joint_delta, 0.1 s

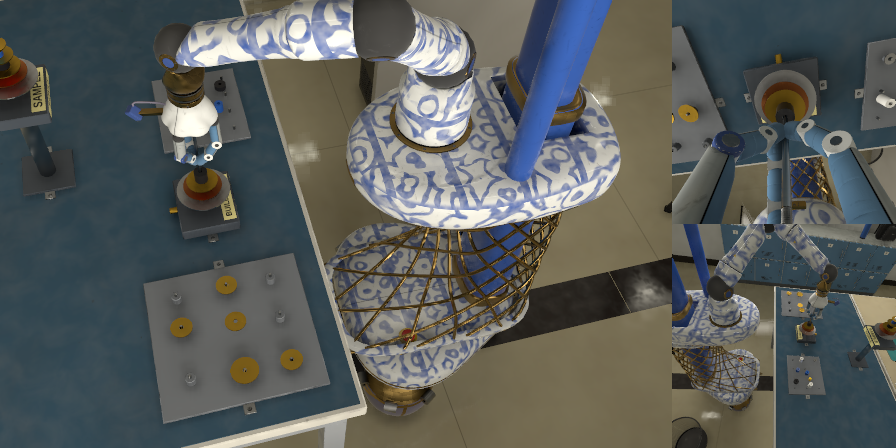R joints -50 43 -67 104 45 64 96, 513 17 960, 1 0 -100, -63 -77 -1, 0, tips 0 -6 146, 7 3 146, -9 -4 144. Torso joints 532. Base. Camera 525 939 2028, -17 -55 -82, -97 25 3

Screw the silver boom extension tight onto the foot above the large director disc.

R472543443509552531733501t501509496i486497493m512501495 T501 B500500500
